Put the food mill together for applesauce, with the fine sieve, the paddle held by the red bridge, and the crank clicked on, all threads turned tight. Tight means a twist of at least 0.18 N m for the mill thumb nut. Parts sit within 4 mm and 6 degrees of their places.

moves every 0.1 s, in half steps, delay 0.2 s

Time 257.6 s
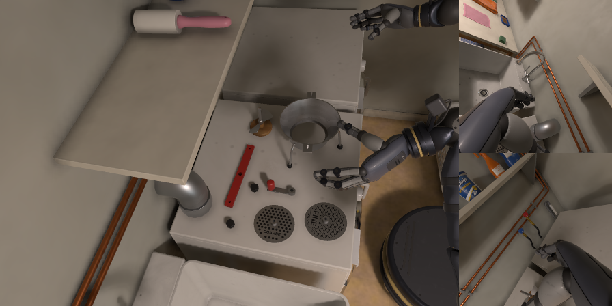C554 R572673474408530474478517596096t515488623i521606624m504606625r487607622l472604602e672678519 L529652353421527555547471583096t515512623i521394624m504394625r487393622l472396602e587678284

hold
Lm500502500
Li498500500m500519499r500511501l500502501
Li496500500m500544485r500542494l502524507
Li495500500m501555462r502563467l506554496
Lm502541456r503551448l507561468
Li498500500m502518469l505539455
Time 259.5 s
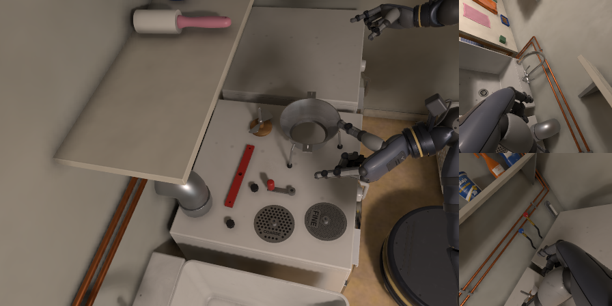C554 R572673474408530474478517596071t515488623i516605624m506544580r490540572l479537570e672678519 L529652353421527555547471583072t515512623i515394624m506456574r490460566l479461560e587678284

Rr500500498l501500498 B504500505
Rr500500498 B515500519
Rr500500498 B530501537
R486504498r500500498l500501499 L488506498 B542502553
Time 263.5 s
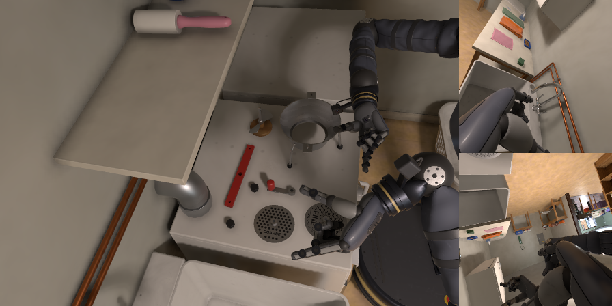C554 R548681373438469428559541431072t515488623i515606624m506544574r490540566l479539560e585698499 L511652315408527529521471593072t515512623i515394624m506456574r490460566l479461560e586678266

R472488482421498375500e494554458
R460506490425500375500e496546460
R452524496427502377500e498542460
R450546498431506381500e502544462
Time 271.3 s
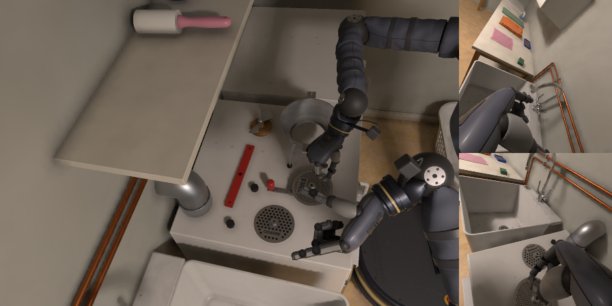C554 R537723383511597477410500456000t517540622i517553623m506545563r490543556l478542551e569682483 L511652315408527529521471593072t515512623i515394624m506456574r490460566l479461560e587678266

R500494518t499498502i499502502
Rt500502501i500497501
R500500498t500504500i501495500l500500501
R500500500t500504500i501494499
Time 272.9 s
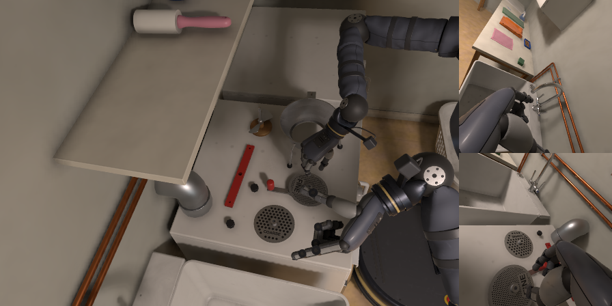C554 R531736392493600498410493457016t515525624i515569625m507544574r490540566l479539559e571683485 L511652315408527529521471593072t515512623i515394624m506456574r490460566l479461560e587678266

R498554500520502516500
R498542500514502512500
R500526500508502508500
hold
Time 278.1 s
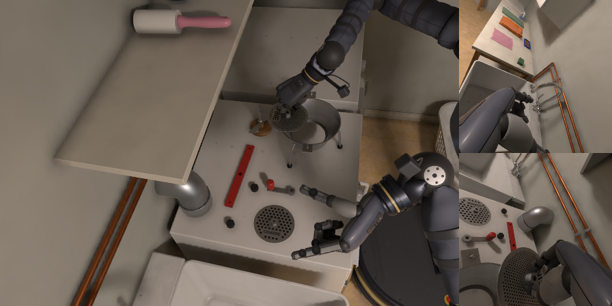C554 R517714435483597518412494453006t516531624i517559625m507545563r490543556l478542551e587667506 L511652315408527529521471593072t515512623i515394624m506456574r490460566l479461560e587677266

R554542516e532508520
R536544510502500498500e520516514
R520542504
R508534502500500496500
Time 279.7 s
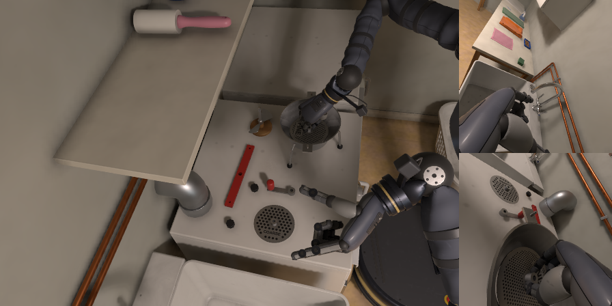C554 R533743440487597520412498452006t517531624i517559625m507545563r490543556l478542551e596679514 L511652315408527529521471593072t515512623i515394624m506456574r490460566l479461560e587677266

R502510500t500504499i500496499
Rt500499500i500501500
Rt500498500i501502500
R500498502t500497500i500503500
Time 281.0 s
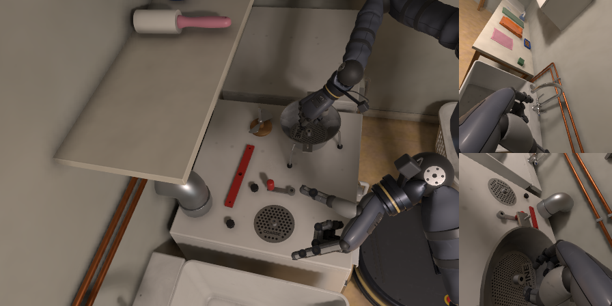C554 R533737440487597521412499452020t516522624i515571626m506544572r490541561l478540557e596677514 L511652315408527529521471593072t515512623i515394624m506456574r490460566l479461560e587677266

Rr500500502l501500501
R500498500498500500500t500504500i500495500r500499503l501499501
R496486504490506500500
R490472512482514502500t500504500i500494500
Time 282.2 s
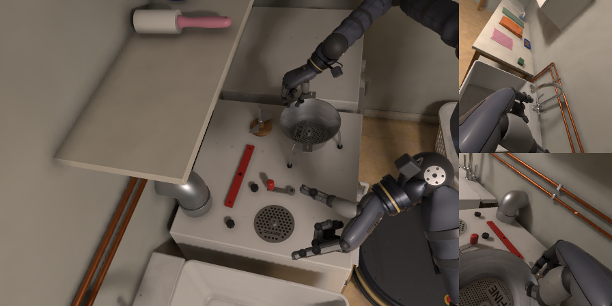C554 R519724454485596478402483494004t516532623i516558623m506544572r490540564l479539558e609676521 L511652315408527529521471593072t515512623i515394624m506456574r490460566l479461560e587677266

R442502552456536502500i500502500
R444514550456536502500
R450524542460534502500
R458536532464532502500
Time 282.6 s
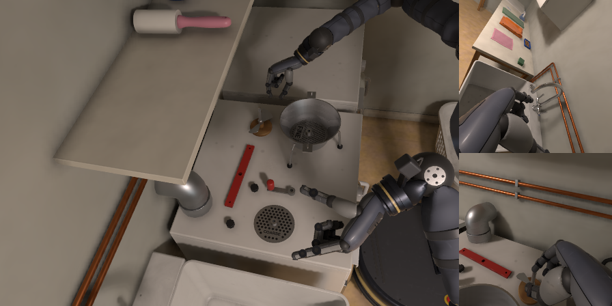C554 R506723464475584452404486526010t515529624i515565626m506544574r490540566l479539560e611678522 L511652315408527529521471593072t515512623i515394624m506456574r490460566l479461560e587678266

R470540520468528502500
R480540510474522502500
R488532502480516502500
R494526500486512500500
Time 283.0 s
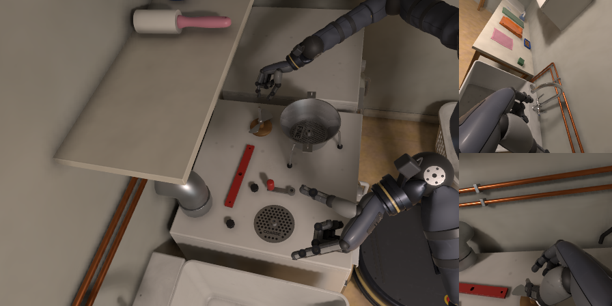C554 R497730470462570439413496549010t515529624i515565625m506544574r490540566l479539560e609684520 L511652315408527529521471593072t515512623i515394624m506456574r490460566l479461560e587678266

R500514500492508500500
hold
hold
hold
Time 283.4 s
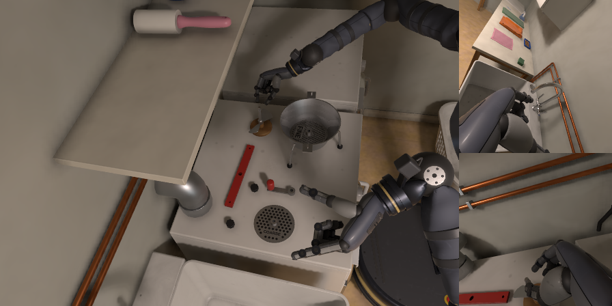C554 R496734470457563436417500555010t515529624i515565625m506544574r490540566l479539560e609689519 L511652315408527529521471593072t515512623i515394624m506456574r490460566l479461560e587678266

R496516492502500500500
R490530488
R490534486
R490532488t500504500i500496500
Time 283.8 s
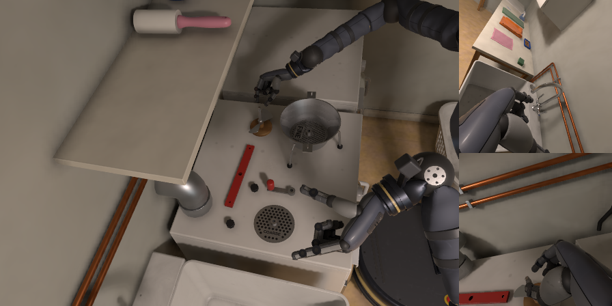C554 R495736469457564436417500555010t515529624i515565625m506544574r490540566l479539560e609690518 L511652315408527529521471593072t515512623i515394624m506456574r490460566l479461560e587678266

R492528488t500505500i500495500
R496524490i500495500
R498512496t500504500i500495500e494502496
Rt500504500i500495500
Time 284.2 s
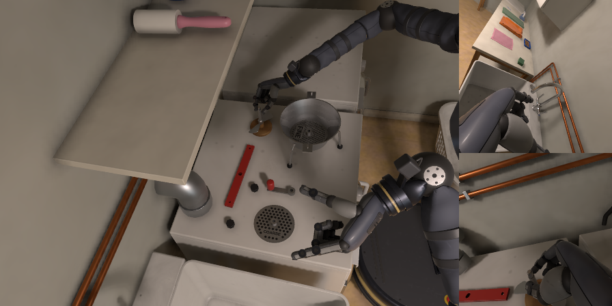C554 R493743466457564436417500555005t515532624i516561626m506544574r490540566l479539560e606695516 L511652315408527529521471593072t515512623i515394624m506456574r490460566l479461560e587678266

Rt500504500i501494500
R500500500t501502499i501496499
Rt501506498i501492497m500500498r500500498l500500498
Rt501511496i502489495m500500497r500500497
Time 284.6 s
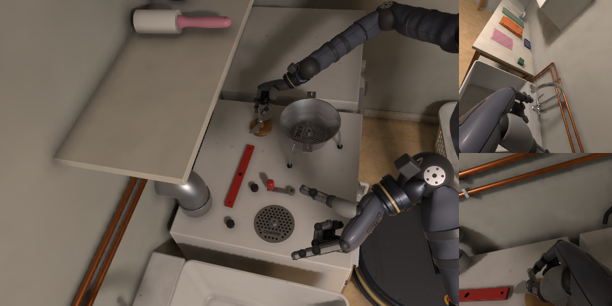C554 R493744466457564436417500555001t515534625i516558627m506544574r490540566l479539560e605695515 L511652315408527529521471593072t515512623i515394624m506456574r490460566l479461560e587677266

Rt501512496m500500497l501500497
R500498500t501513496i502489496m500500497r500500497
R500494500m500500497r500500497l501501497
R500488500m500500497r500500497
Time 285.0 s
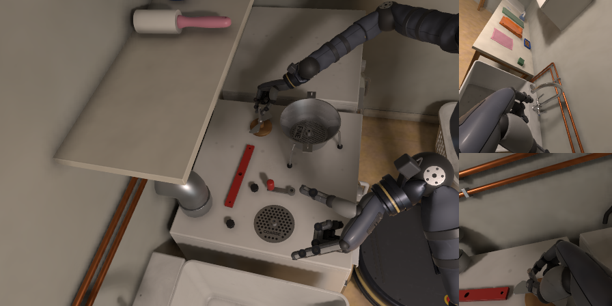C554 R493744466457564436417500555000t515535624i516557625m506544571r490540563l479539557e605695515 L511652315408527529521471593072t515512623i515394624m506456574r490460566l479461560e587677266

R502478500502500500500t502511497m500500497r500500497l500500498
R502466500m500500497r500500497l500500498
R500454500
R500448500m500500497r500501498l500501498
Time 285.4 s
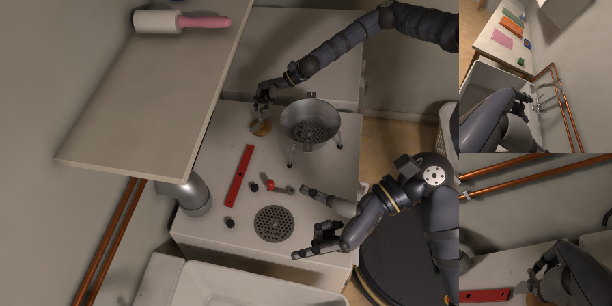C554 R493741466457565437417499555000t515536624i516557625m506544568r491540560l479540554e605694516 L511652315408527529521471593072t515512623i515394624m506456574r490460566l479461560e587677266

R502450498
R502462500
R500478500m500501498r499501499l500501499
hold
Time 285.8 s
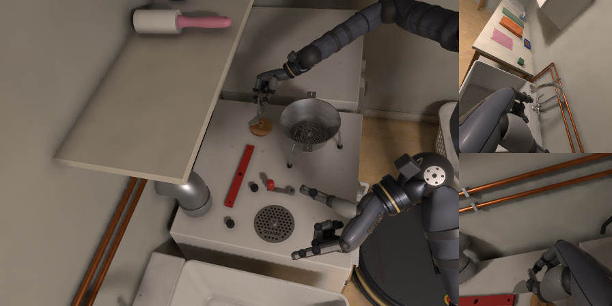C554 R493730466457565437417499556000t515536624i516557625m506544565r491541557l479541552e606690517 L511652315408527529521471593072t515512623i515394624m506456574r490460566l479461560e587677266

hold
Rr500502499l500500499
R500496500
R502480500500498500500
R504460498500496500500
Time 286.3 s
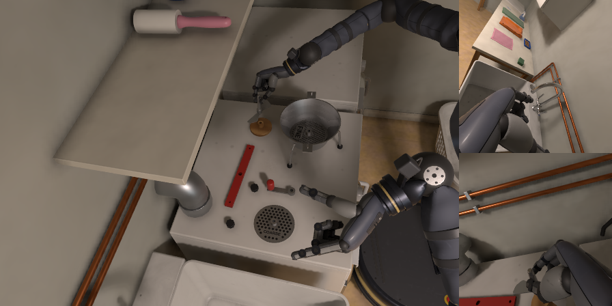C554 R493729466457565437417500555000t515536624i516557625m507545563r490542556l478542551e606688518 L511652315408527529521471593072t515512623i515394624m506456574r490460566l479461560e587677266

R510440494500494500500e506464510
R518426488500492498500
R532422480500492498500
R548428470498490500500
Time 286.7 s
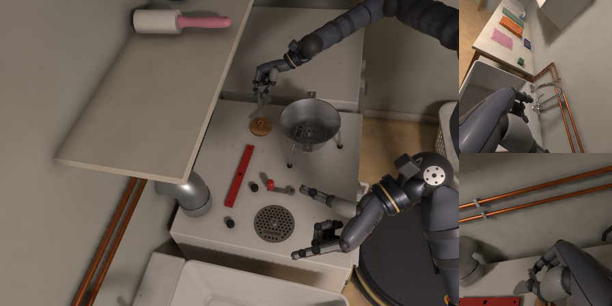C554 R494719465460565435415500553000t515536624i516557625m507545563r490543556l478542551e607684519 L511652315408527529521471593072t515512623i515394624m506456574r490460566l479461560e587678266

R564444462498490500500
R574464457500488498500
R578486453500488498500
R578506453500490500500
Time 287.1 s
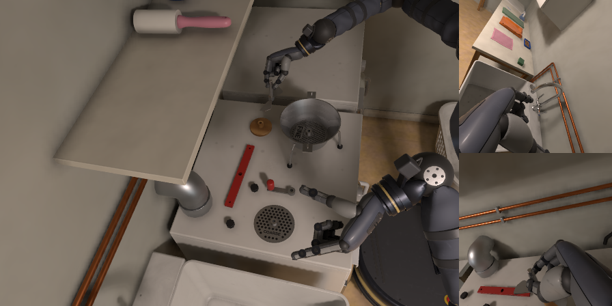C554 R506706458465565432412501547000t515536624i516557625m507545563r490543556l478542551e612678522 L511652315408527529521471593072t515512623i515394624m506456574r490460566l479461560e587678266

R576526455500490500500
R572538457498490498500
R560548462498490498500
R546554470500490498500
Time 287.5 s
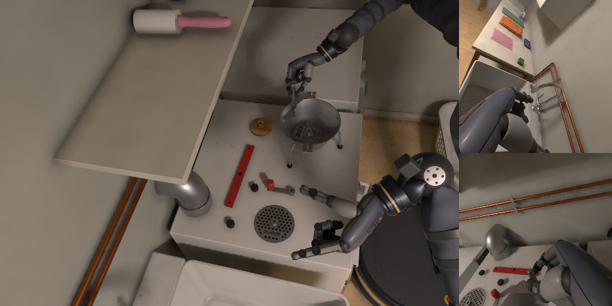C554 R523708448470565430408501540000t515536624i516557625m507545563r490543556l478542551e620678525 L511652315408527529521471593072t515512623i515394624m506456574r490460566l479461560e587678266

R532554480500492498500e510508502
R520550488500494500500e504506500
R512540494500494500500
R506530496
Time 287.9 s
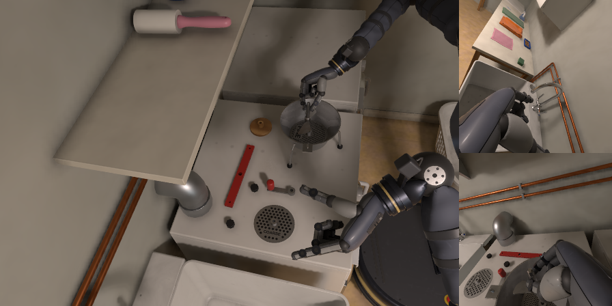C554 R532719442475565428406502534000t515536624i516557625m507545563r490543556l478542551e624680525 L511652315408527529521471593072t515512623i515394624m506456574r490460566l479461560e587677266

R502516498
R500506500
hold
hold
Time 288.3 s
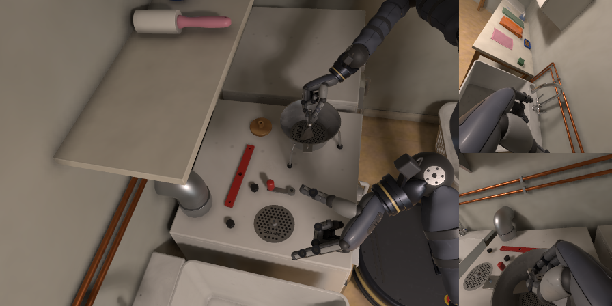C554 R534725442477565428405502532000t515536624i516557625m507545563r490543556l478542551e624682525 L511652315408527529521471593072t515512623i515394624m506456574r490460566l479461560e587677266

hold
R500502500
R500508500
R500510500
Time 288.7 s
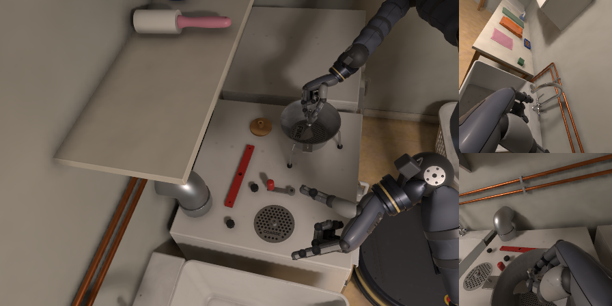C554 R533725442477565428405502532000t515536624i516557625m507545563r490543556l478542551e624682525 L511652315408527529521471593072t515512623i515394624m506456574r490460566l479461560e587677266

R500510500
R500510500t503511496
R500510500
R500508500
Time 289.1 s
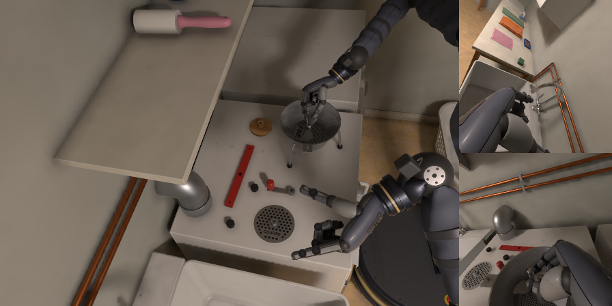C554 R533727442477565428405502532000t515536624i516557625m507545563r490543556l478542551e624682525 L511652315408527529521471593072t515512623i515394624m506456574r490460566l479461560e587677266

R500508500
R502510500
R502510500
hold
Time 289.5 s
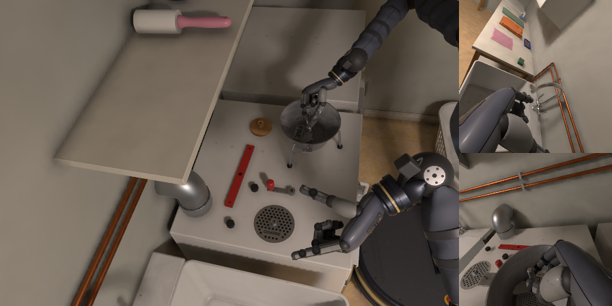C554 R533729442477565428405502533000t516536624i516557625m507545563r490543556l478542551e623683525 L511652315408527529521471593072t515512623i515394624m506456574r490460566l479461560e587677266

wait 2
R500500500t501506498i501494498
Rt499500500i500499500
Rt500499500i500502500
Rt501498500i500503500
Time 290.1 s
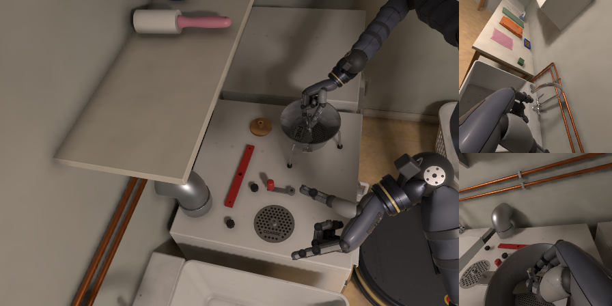C554 R533731442477565428405502533001t515535624i516557626m507545563r490543556l478542551e623684525 L511652315408527529521471593072t515512623i515394624m506456574r490460566l479461560e587677266

R500498500t501497500i500504500
R500492502t500492500i499508500m500500502r500499502l500499501
R502478506m500501504r500497503l501497503
R502462510502500500500t499497500i499503500m500500505r500499505l501498505
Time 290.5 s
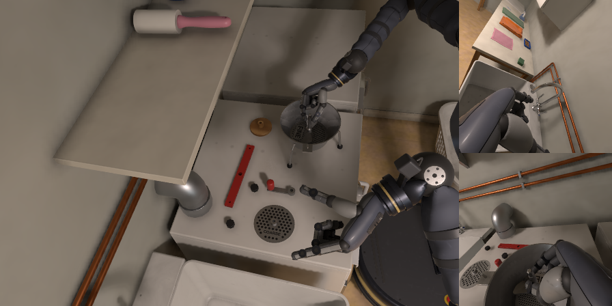C554 R533730442477565428405502532006t516532624i516561626m507545563r490543556l478542551e623684525 L511652315408527529521471593072t515512623i515394624m506456574r490460566l479461560e587677266

R494450508506500498500t500493500i500508500m500498508r500499503
R478446500510500496500m500498506r500501505
R448460482518500494500r500499505l500501503
R420478463524498492500m500500503r500499505e394502465
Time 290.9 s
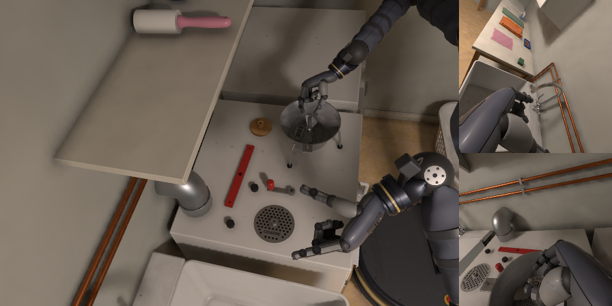C554 R532722443477567430406502533017t515524624i515570626m507544570r490541561l479539555e624681525 L511652315408527529521471593072t515512623i515394624m506456574r490460566l479461560e587677266

R406494453526498490500l500500502e376500449
R406504451526500492500l500500501e380494439
R410512451528500492500e389494431
R412518453528500492500l501500501
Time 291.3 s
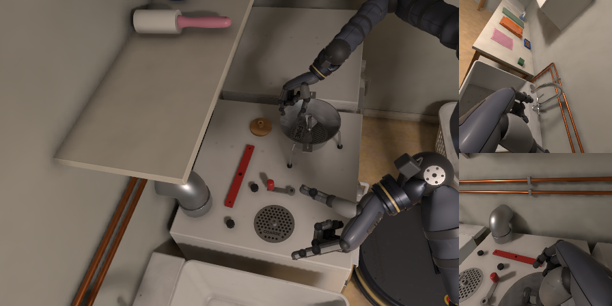C554 R516718436482580442405502532023t515521624i516574626m507543574r490540566l478540558e605680519 L511653315408527529521471593072t515512623i515394624m506456574r490460566l479461560e587677266

R414526453528502492500
R414534453528502492500
R416540455526500492500l500499501
R420548457526500492500
